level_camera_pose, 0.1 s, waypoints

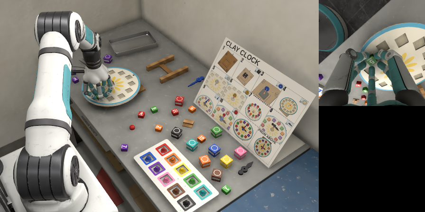R -276 995 1131, 0 100 0, 83 0 56, 30, tips 0 -24 146, 21 -7 146, 13 19 146, -14 18 146, -22 -7 146. Base. Camera 1838, -2 69 73, 100 3 0
R431749533500600500583500556030t500500500i500500500m500500500r500500500l500500500 B500500500

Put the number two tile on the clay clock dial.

R439744528500600500583500556040t500496500i505498500m502504500r497504500l496499500
